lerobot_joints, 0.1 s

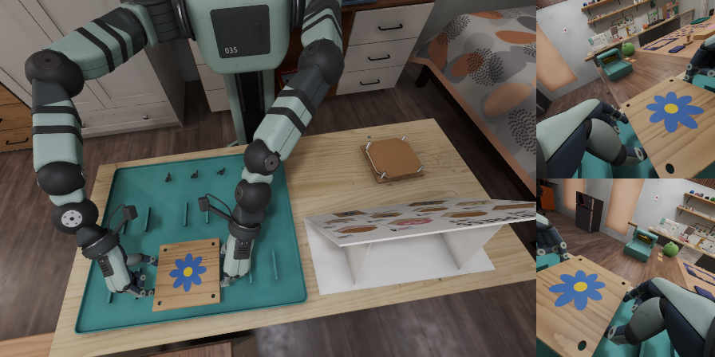R joints 98 40 58 61 21 -19 -42, 676 -256 59, 0 47 -89, 100 1 0, 30, tips 11 10 104, 12 69 105, 5 37 62, -9 34 55. L joints 95 -7 57 46 29 -2 -12, 675 -102 59, 1 -46 -89, -100 -2 0, 30, tips 11 -10 105, 12 -68 105, 5 -36 62, -9 -34 55. Torso joints 658. Base. Camera 795 10 619, -52 2 -85, 11 99 -4
{"right_j1.pos": 97.7, "right_j2.pos": 40.4, "right_j3.pos": 57.9, "right_j4.pos": 61.3, "right_j5.pos": 20.9, "right_j6.pos": -19.0, "right_j7.pos": -42.4, "right_grip.pos": 37, "right_thumb_x.pos": 11.2, "right_thumb_y.pos": 10.2, "right_thumb_z.pos": 104.5, "right_index_x.pos": 12.3, "right_index_y.pos": 68.9, "right_index_z.pos": 105.4, "right_middle_x.pos": 5.3, "right_middle_y.pos": 36.8, "right_middle_z.pos": 61.9, "right_ring_x.pos": -8.8, "right_ring_y.pos": 33.7, "right_ring_z.pos": 55.2, "left_j1.pos": 95.5, "left_j2.pos": -7.4, "left_j3.pos": 56.6, "left_j4.pos": 45.7, "left_j5.pos": 28.6, "left_j6.pos": -2.3, "left_j7.pos": -11.7, "left_grip.pos": 37, "left_thumb_x.pos": 11.0, "left_thumb_y.pos": -9.9, "left_thumb_z.pos": 104.6, "left_index_x.pos": 12.3, "left_index_y.pos": -68.5, "left_index_z.pos": 105.1, "left_middle_x.pos": 5.3, "left_middle_y.pos": -36.2, "left_middle_z.pos": 62.0, "left_ring_x.pos": -8.7, "left_ring_y.pos": -33.9, "left_ring_z.pos": 55.1, "t1.pos": 657.9, "forward.pos": 0.0, "left.pos": 0.0, "turn_left.pos": 0.0}

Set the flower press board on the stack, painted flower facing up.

{"right_j1.pos": 99.1, "right_j2.pos": 40.4, "right_j3.pos": 57.8, "right_j4.pos": 61.7, "right_j5.pos": 21.9, "right_j6.pos": -19.5, "right_j7.pos": -42.0, "right_grip.pos": 37, "right_thumb_x.pos": 13.5, "right_thumb_y.pos": 10.4, "right_thumb_z.pos": 105.0, "right_index_x.pos": 12.4, "right_index_y.pos": 68.7, "right_index_z.pos": 105.6, "right_middle_x.pos": 5.3, "right_middle_y.pos": 36.8, "right_middle_z.pos": 61.8, "right_ring_x.pos": -8.8, "right_ring_y.pos": 33.7, "right_ring_z.pos": 55.3, "left_j1.pos": 96.7, "left_j2.pos": -7.2, "left_j3.pos": 57.1, "left_j4.pos": 46.5, "left_j5.pos": 29.3, "left_j6.pos": -2.8, "left_j7.pos": -11.2, "left_grip.pos": 38, "left_thumb_x.pos": 14.8, "left_thumb_y.pos": -10.0, "left_thumb_z.pos": 104.7, "left_index_x.pos": 12.5, "left_index_y.pos": -69.3, "left_index_z.pos": 105.2, "left_middle_x.pos": 5.3, "left_middle_y.pos": -36.2, "left_middle_z.pos": 62.1, "left_ring_x.pos": -8.7, "left_ring_y.pos": -33.9, "left_ring_z.pos": 54.7, "t1.pos": 657.9, "forward.pos": 0.0, "left.pos": 0.0, "turn_left.pos": 0.0}
